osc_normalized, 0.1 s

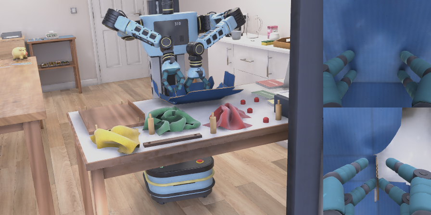R 594 -97 82, 53 1 -85, 1 -100 0, 26, tips 19 -21 131, 19 21 131, -19 7 129, -19 -7 128. L 471 40 16, 0 0 -100, 1 -100 0, 69, tips 18 43 131, 19 -43 131, -19 -43 131, -19 43 131. Base. Camera 2247 -413 491, -95 14 -28, 17 98 -7

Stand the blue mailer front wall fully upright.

[-0.045, -0.001, -0.009, 0.000, 0.000, 0.000, 0.53, 0.000, 0.000, 0.000, 0.000, 0.000, 0.000, 0.000, 0.000, 0.000, 0.000, 0.000, 0.000, 0.000, 0.000, 0.000, 0.000, 0.000, 0.000, -0.29, 0.000, 0.000, 0.000, 0.000, 0.000, 0.000, 0.000, 0.000, 0.000, 0.000, 0.000, 0.000, 0.000, 0.000, 0.000]
